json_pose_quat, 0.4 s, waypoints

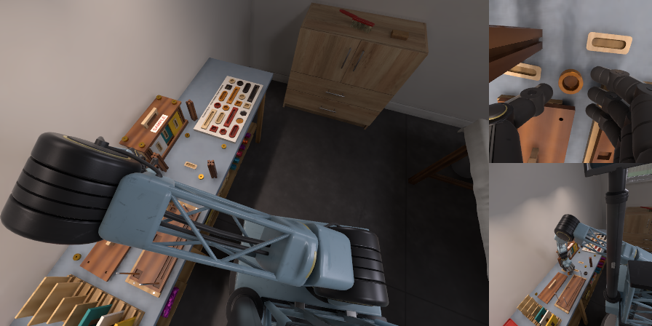R 282 652 839, 0 0 -100, -17 -99 0, 49, tips 0 -37 176, 30 35 178, 0 35 178, -30 35 178. Base. Camera 5 214 1722, 48 7 -87, 14 -99 0
{"arm": {"position": [0.282, 0.652, 0.839], "rotation": [0.001, -0.996, 0.085, 0.001], "gripper": 0.049, "thumb": [0.000, -0.037, 0.176], "index": [0.030, 0.035, 0.178], "middle": [0.000, 0.035, 0.178], "ring": [-0.030, 0.035, 0.178]}, "base": [0.000, 0.000, 0.000]}

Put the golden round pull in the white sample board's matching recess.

{"arm": {"position": [0.283, 0.652, 0.805], "rotation": [0.003, -0.996, 0.084, 0.001], "gripper": 0.048, "middle": [0.000, 0.034, 0.178]}}
